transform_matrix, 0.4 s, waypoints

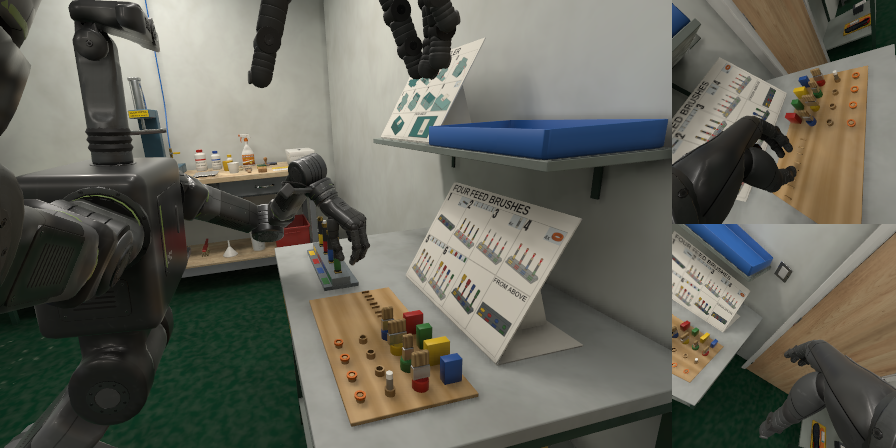R 325 -424 497, 1 0 -100, 100 -1 1, 96, tips 15 -12 123, 21 106 124, 4 106 125, -13 107 122, -28 104 102. L 434 78 150, 2 0 -100, -69 73 -1, 19, tips 15 -29 125, 24 -64 126, 6 -64 126, -10 -40 66, -22 -39 60. Base. Camera 255 -701 462, 19 94 -28, 97 -22 -7
right matrix: 0.009 1.000 0.009 0.325 1.000 -0.009 0.001 -0.424 0.001 0.009 -1.000 0.497; gripper: 0.096; thumb: 0.015 -0.012 0.123; index: 0.021 0.106 0.124; middle: 0.004 0.106 0.125; ring: -0.013 0.107 0.122; little: -0.028 0.104 0.102
left matrix: -0.725 -0.688 0.016 0.434 -0.688 0.726 0.000 0.078 -0.012 -0.011 -1.000 0.150; gripper: 0.019; thumb: 0.015 -0.029 0.125; index: 0.024 -0.064 0.126; middle: 0.006 -0.064 0.126; ring: -0.010 -0.040 0.066; little: -0.022 -0.039 0.060
base: 0.000 0.000 0.000

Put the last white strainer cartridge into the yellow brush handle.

right matrix: 0.008 1.000 0.008 0.325 1.000 -0.008 0.002 -0.424 0.002 0.008 -1.000 0.497
left matrix: -0.833 -0.554 0.009 0.430 -0.554 0.833 0.001 -0.075 -0.008 -0.004 -1.000 0.124
